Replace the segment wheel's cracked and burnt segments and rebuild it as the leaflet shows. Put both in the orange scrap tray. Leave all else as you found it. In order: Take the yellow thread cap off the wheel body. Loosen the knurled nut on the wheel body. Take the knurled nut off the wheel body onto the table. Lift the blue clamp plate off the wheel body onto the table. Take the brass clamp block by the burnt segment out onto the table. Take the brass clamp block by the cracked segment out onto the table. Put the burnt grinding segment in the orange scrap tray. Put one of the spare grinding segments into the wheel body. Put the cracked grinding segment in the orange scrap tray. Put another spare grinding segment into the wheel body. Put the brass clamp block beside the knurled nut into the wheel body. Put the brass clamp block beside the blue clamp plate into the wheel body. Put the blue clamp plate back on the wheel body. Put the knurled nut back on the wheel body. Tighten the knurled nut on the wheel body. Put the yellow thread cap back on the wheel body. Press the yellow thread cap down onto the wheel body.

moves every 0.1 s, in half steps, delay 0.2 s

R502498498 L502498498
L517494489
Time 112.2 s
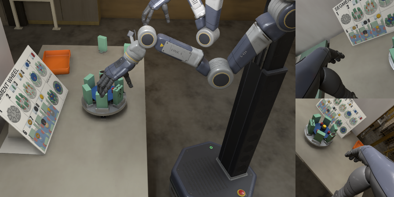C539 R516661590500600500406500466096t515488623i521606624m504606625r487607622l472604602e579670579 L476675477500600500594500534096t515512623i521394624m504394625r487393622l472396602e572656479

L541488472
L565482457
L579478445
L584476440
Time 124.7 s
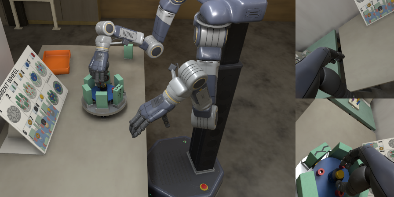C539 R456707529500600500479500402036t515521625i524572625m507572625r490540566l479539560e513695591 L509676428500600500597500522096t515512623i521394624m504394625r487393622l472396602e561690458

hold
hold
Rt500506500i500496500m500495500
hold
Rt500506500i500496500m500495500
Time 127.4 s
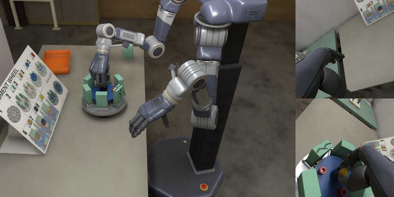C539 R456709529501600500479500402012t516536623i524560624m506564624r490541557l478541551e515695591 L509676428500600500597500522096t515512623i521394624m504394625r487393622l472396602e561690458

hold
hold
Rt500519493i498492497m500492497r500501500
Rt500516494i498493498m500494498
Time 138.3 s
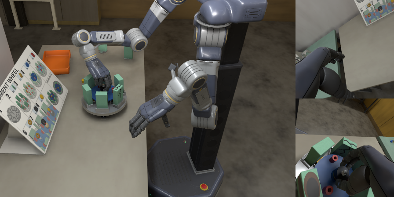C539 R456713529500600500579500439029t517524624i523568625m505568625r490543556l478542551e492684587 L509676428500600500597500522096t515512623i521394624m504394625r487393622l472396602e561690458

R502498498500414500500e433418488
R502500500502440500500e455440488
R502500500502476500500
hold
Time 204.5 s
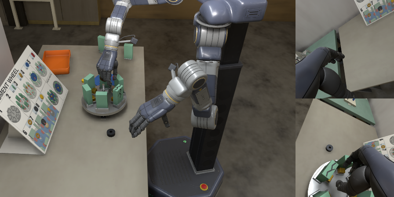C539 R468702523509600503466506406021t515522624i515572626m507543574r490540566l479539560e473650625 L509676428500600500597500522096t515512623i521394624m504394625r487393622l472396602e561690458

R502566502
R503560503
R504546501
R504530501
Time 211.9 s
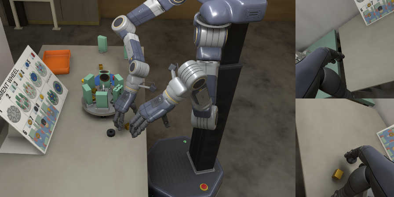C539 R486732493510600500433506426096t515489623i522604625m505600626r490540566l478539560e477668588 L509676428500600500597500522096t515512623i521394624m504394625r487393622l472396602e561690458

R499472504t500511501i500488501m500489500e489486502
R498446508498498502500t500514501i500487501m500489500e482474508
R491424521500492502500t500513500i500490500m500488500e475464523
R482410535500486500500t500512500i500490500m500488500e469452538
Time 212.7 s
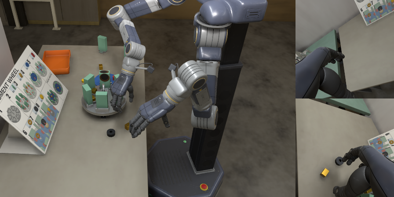C539 R482712500508600500441504419059t515510624i524584626m506584626r490540566l478539560e470658598 L509676428500600500597500522096t515512623i521394624m504394625r487393622l472396602e561690458

R454458588499464504500
R454466592499464504500m500498500
R453472594500464502500t500507499i500495499m500495499r500500498l501501498
R453478594500464502500t500501500i500500499m500500499r500500501l501500500
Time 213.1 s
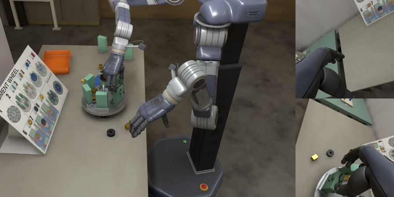C539 R472700518504600502462503407049t515515624i524578626m506578626r490540566l478539560e469645620 L509676428500600500597500522096t515512623i521394624m504394625r487393622l472396602e561690458

R451488594497464503500i500501500m500501500r500500501
R454500588497464503500r500500501l500500501
R465518568499472504500e532514533
R479532542500482502500
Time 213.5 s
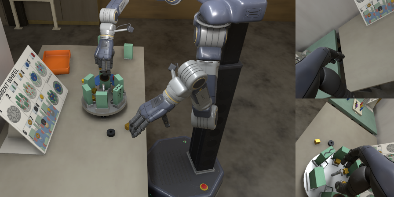C539 R461695539502600501488501401044t515517624i524577625m506576625r490540566l479539559e478640640 L509676428500600500597500522096t515512623i521394624m504394625r487393622l472396602e561690458

R491524521
hold
hold
hold
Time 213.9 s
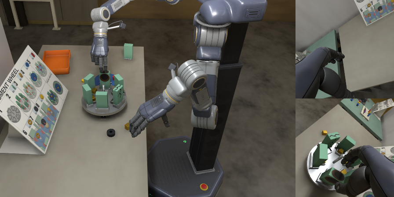C539 R455700549500600500503500400046t515516624i524577626m506577625r490540566l479539560e484644646 L508676428500600500597500522096t515512623i521394624m504394625r487393622l472396602e561690458

R502526498
R502552498
R502552498
R502538500
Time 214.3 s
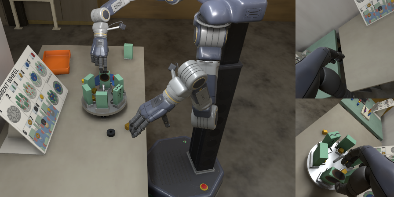C539 R455702549500600500503500400046t515516624i524577626m506577625r490540566l479539560e484645645 L509676428500600500597500522096t515512623i521394624m504394625r487393622l472396602e561690458

R502520500e499504496
R502506502
hold
hold
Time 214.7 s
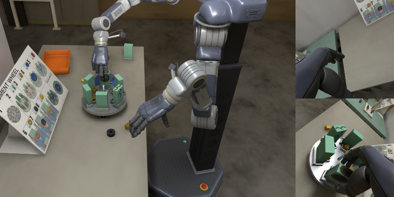C539 R456711549500600500503500400046t515516624i524577626m506577625r490540566l479539560e485649644 L508676428500600500597500522096t515512623i521394624m504394625r487393622l472396602e561690458

Rt500505500i500495500m500496500
Rm500495500
Rt500505500i500494500m500495500
Rt500504500i500494500m500495500
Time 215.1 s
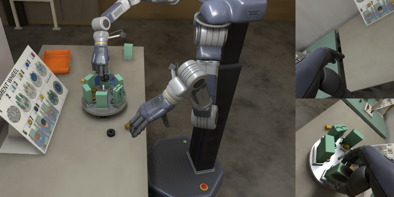C539 R456711549500600500503500400041t515519624i524575626m506575625r490540566l479539560e485649644 L509676428500600500597500522096t515512623i521394624m504394625r487393622l472396602e561690459

Rt500504500i500494500m500495500
Rt500504500i500494500m500495500
Rt499504500i500494500m500495500
Rt499505500i500494500m500495500
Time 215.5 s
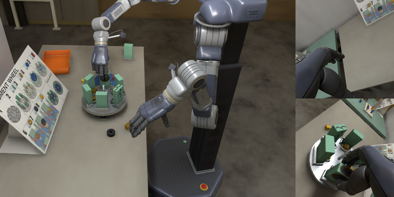C539 R456711549500600500503500400029t516524625i524567626m506568625r490540566l479539560e485649644 L509676428500600500597500522096t515512623i521394624m504394625r487393622l472396602e561690458

Rt500505500i500499500m500495500
Rt500500499m500495500
Rt501511497i499493498m500496498r500500499l500500499
Rt502521494i498487496m500491496r500500497l500500497
R502496500t503530489i498484494m499487493l501500497
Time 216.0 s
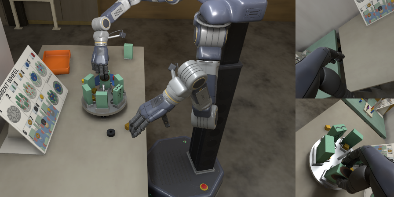C539 R456711549500600500503500400023t515526625i524564626m506564626r490540566l479539560e485649644 L509676428500600500597500522096t515512623i521394624m504394625r487393622l472396602e561690458

R502480500r500500497
R500460502i498484495m499487494r500500497l501501497
R491448512500506500500
R480446524500516500500r500500497l500500498
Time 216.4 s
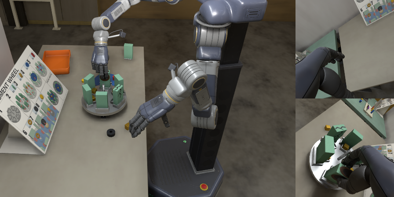C539 R455710549500600500503500400019t515528624i524562625m506563625r490540563l479539557e484648644 L508676428500600500597500522096t515512623i521394624m504394625r487393622l472396602e561690458

R459462546500532500500r500501497l500500498e518470530
R439478567500544500500
R428490577500550500500
R426494578500552500500r500501498l500501498
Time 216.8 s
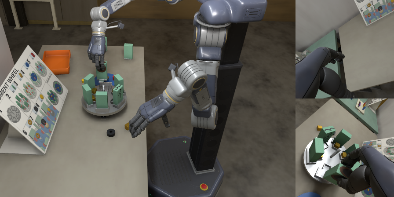C539 R450700555500600500489500401019t515528624i525562626m506563625r490540559l479540554e487643649 L509676428500600500597500522096t515512623i521394624m504394625r487393622l472396602e561690458

R426496578502554500500e520484521
R426498576502554502500e517482518
R428500577500552502500r499501499l500501499e510486510
R428502577500552500500e503488505
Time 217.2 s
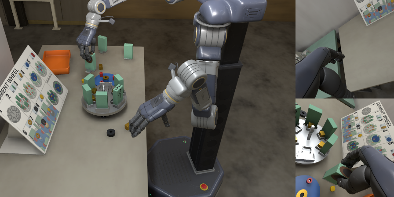C539 R433699572501600500451501413019t515528624i525562626m506563625r490542557l478541552e493640655 L508676428500600500597500522096t515512623i521394624m504394625r487393622l472396602e561690458

R428502577502552500500e496492499
R428504577502552500500e493492496
R428504577502554502500e484492490
R428504577502554502500e480492488
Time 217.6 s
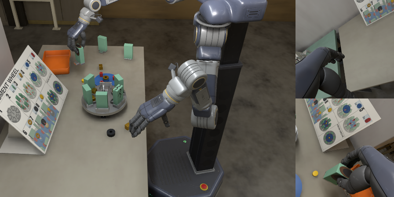C539 R416700589501600500421501439019t515528624i525562626m506563625r490542556l478542551e494638657 L509676428500600500597500522096t515512623i521394624m504394625r487393622l472396602e561690458

R429506575500552500500e472496480
R429508575500552500500e471500475
R429512575502552502500e462502467
R431516573502550500500i496484494e459504461
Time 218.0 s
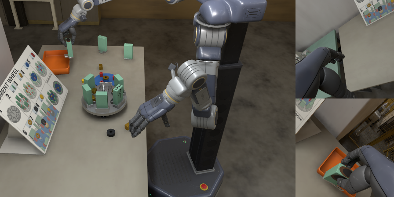C539 R400702606501600500403501476019t515529624i525562626m506563625r490542556l478542551e490637654 L508676428500600500597500522096t515512623i521394624m504394625r487393622l472396602e561690458

R444522560502542500500e464510459
R460526543502530500500e471512463
R479516520502516502500
hold
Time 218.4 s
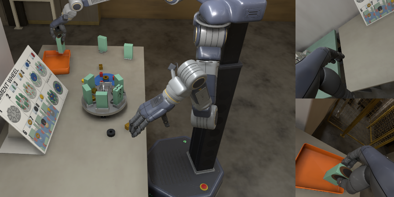C539 R384706622501600500401501513019t515529624i523563626m506563625r490542556l478542551e483638646 L508676428500600500597500522096t515512623i521394624m504394625r487393622l472396602e561690458

hold
R504496499
hold
hold
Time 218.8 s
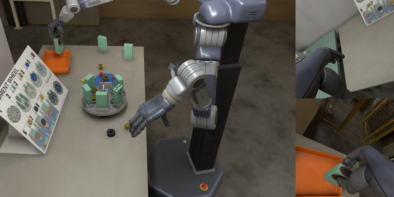C539 R381708625500600500402500521019t515529624i523563626m506563625r490542556l478542551e481639644 L508676428500600500597500522096t515512623i521394624m504394625r487393622l472396602e561690458

R503498497
hold
hold
hold
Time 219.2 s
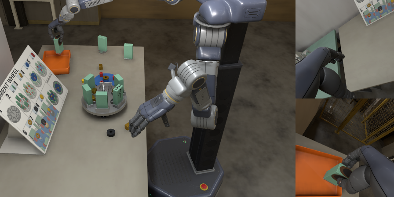C539 R381709625500600500402500520019t515529624i523563626m506563625r490542556l478542551e481639644 L508676428500600500597500522096t515512623i521394624m504394625r487393622l472396602e561690458

R502520500
R502546502
R502554500
R502548500
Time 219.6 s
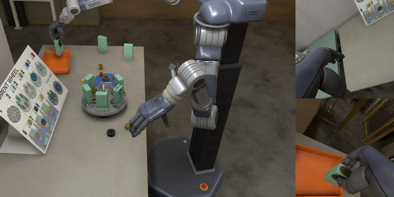C539 R381712625500600500402500520019t515529624i523563626m506563625r490542556l478542551e480640643 L509676428500600500597500522096t515512623i521394624m504394625r487393622l472396602e561690458

R504534501500500500500
R504518499
hold
hold
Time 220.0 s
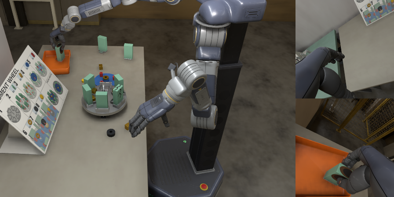C539 R381722625501600500402501520019t515529624i523563626m506563625r490542556l478542551e480647640 L508676428500600500597500522096t515512623i521394624m504394625r487393622l472396602e561690458

R502500498
hold
R502500498t502521494i499487496m500490496
Rt501507499i500496499m500496499
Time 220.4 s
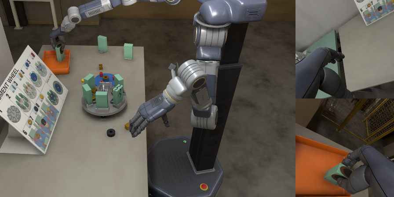C539 R381723625501600500402501520019t514529624i523563626m506563625r490542556l478542551e480647639 L509676428500600500597500522096t515512623i521394624m504394625r487393622l472396602e561690458

Rt500499500i500501500m500501500
Rt501499500i499503500m500502500
Rt501498500i499504500m500503500
Rt501496500i500504500m500504500
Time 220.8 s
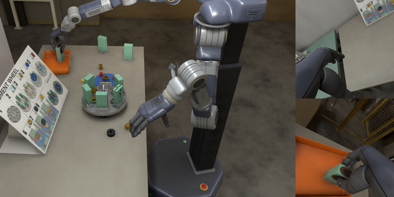C539 R381723625501600500402501520023t514527625i523564626m506564626r490542556l478542551e480647639 L509676428500600500597500522096t515512623i521394624m504394625r487393622l472396602e561690458

Rt500489500i500512500m500512500r500499502l500498504
Rt500491500i501511500r500498506l500499503
Rr500500505l501498506
Rr500500503l501500503
